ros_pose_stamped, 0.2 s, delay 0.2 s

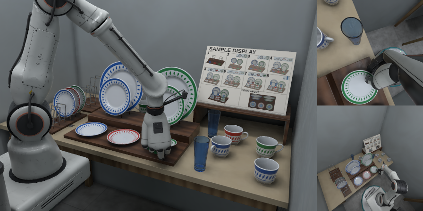R 437 -260 813, 57 32 -75, -62 -43 -65, 2, tips 23 56 176, 34 80 177, 11 79 177, -14 62 80, -31 60 72. Base. Camera -469 -672 1367, 85 40 -35, 43 -90 1
pose: {position: {x: 0.4375, y: -0.2602, z: 0.8126}, orientation: {x: -0.825, y: 0.444, z: -0.187, w: 0.296}}
gripper: {position: 0.0019}
thumb: {thumb_x: 0.0227, thumb_y: 0.0562, thumb_z: 0.1760}
index: {index_x: 0.0343, index_y: 0.0801, index_z: 0.1770}
middle: {middle_x: 0.0113, middle_y: 0.0788, middle_z: 0.1770}
ring: {ring_x: -0.0142, ring_y: 0.0616, ring_z: 0.0796}
little: {little_x: -0.0313, little_y: 0.0596, little_z: 0.0718}
base: {forward: 0.0000, left: 0.0000, turn_left: 0.000}

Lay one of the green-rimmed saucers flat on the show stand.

pose: {position: {x: 0.4374, y: -0.2602, z: 0.8129}, orientation: {x: -0.825, y: 0.444, z: -0.187, w: 0.295}}
gripper: {position: 0.0138}
thumb: {thumb_x: 0.0216, thumb_y: 0.0497, thumb_z: 0.1760}
index: {index_x: 0.0342, index_y: 0.0866, index_z: 0.1771}
middle: {middle_x: 0.0102, middle_y: 0.0843, middle_z: 0.1770}
ring: {ring_x: -0.0142, ring_y: 0.0602, ring_z: 0.0861}
little: {little_x: -0.0304, little_y: 0.0563, little_z: 0.0793}
